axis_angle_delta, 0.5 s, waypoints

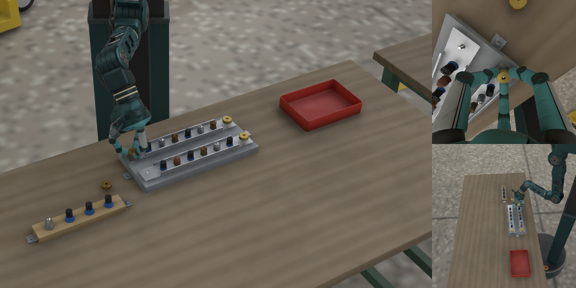R 333 8 43, 0 0 -100, -81 -58 0, 20, tips 0 -19 152, 15 9 152, -16 9 152. Base. Camera 1784 60 1229, -77 9 -63, 8 100 4

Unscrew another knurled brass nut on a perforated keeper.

position: 0.1 0.0 0.0; rotation: 0.00 0.00 1.00 52.5; gripper: 0.3; thumb: 0.0 0.7 -0.3; index: -0.8 -0.4 -0.4; middle: 0.8 -0.5 -0.4
